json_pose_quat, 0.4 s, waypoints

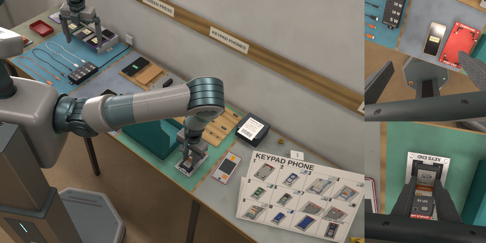R 208 -595 32, 0 0 -100, 48 88 0, 33. L 518 -66 348, 0 0 -100, 0 -100 0, 128. Base. Camera -593 -632 1279, 63 7 -77, 16 -99 5
{"right": {"position": [0.208, -0.595, 0.032], "rotation": [0.001, -0.246, -0.969, -0.002], "gripper": 0.033}, "left": {"position": [0.518, -0.066, 0.348], "rotation": [0.001, -1.000, 0.000, 0.001], "gripper": 0.128}, "base": [0.000, 0.000, 0.000]}

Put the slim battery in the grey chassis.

{"right": {"position": [0.209, -0.594, 0.031], "rotation": [0.001, -0.246, -0.969, -0.003], "gripper": 0.040}, "left": {"position": [0.517, -0.067, 0.348], "rotation": [0.001, -1.000, 0.000, 0.000]}, "base": [0.001, 0.000, 0.001]}
